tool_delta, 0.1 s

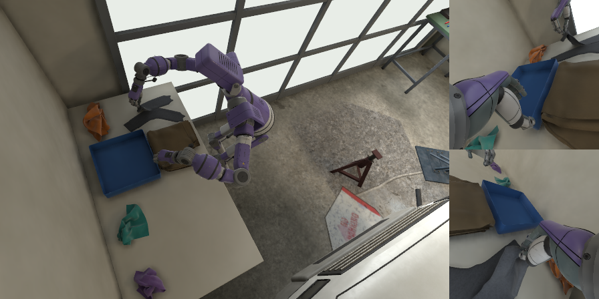R -347 1328 986, -2 100 -4, -41 -4 -91, 0, tips 17 47 121, 21 58 127, 4 51 124, -12 49 122. L -143 1305 602, -16 99 4, 95 17 -27, 51, tips 15 -14 124, 21 -80 126, 4 -80 126, -12 -81 122. Base. Camera 1469, 13 87 47, 99 -15 0

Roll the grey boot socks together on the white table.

R508518526501500498500t502526485i499476489m500494497r500500500 L500500500500500500501t500500500i500501500m500501500r500501500 B500500500
